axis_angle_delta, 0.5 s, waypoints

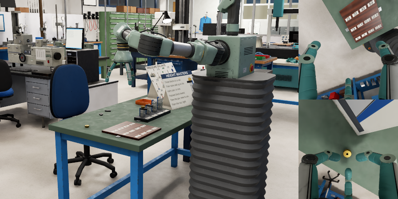R 406 -652 26, 0 0 -100, 19 -98 0, 41, tips 0 -29 133, 25 14 132, -24 14 133. L 424 418 304, 0 0 -100, 0 -100 0, 142, tips 0 82 147, 71 -41 147, -71 -41 147. Base. Camera -611 1779 582, 53 -82 -22, -84 -54 1

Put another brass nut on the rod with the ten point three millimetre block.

right position: 0.2 0.6 -3.6; gripper: 4.1; thumb: 0.0 0.0 0.0; index: 0.0 -0.1 0.0; middle: -0.1 0.0 0.1
left position: 0.0 0.0 0.0; rotation: -0.85 0.52 -0.05 0.1
base: 0.0 0.0 0.0
